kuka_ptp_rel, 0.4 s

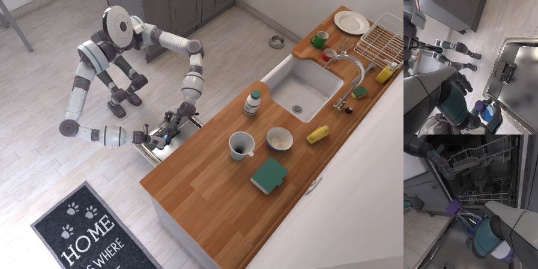R joints 94 57 -70 106 78 -28 48, 770 -109 273, -17 72 -67, 98 15 -9, 6, tips 22 43 149, 30 76 151, 6 64 150. L joints 144 20 -108 79 -43 85 21, 782 -65 430, 1 -53 -85, 94 -29 19, 67, tips 21 -14 153, 30 -102 155, 6 -102 155. Torso joints 81. Base. Camera 1587 -725 2147, -30 38 -87, 72 69 5

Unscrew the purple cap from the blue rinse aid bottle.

R: GRIP(0.0)
L: PTP_REL {A1 -2.20, A2 -1.45, A3 -0.31, A4 -1.19, A5 -1.26, A6 -1.52, A7 -0.39}
L: GRIP(53.2)
L: SET_thumb({thumb_x 0.1, thumb_y -2.7, thumb_z 0.0})
L: SET_index({index_x 0.0, index_y 5.1, index_z 0.0})
L: SET_middle({middle_x 0.1, middle_y 5.2, middle_z 0.1})
